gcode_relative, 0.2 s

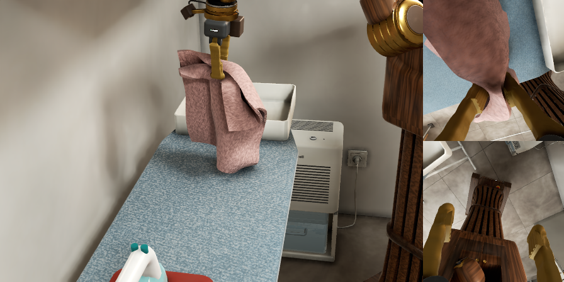R 365 16 1194, 0 0 -100, 0 -100 0, 100. L 235 564 1116, 7 3 -100, 63 -78 2, 11. Camera -731 1180 1566, 75 -46 -48, -54 -84 -4

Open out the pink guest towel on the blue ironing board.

T2 G91 G1 X-40.8 Y5.9 Z-18.7 A-0.5 B-1.7 C1.9 S6.3
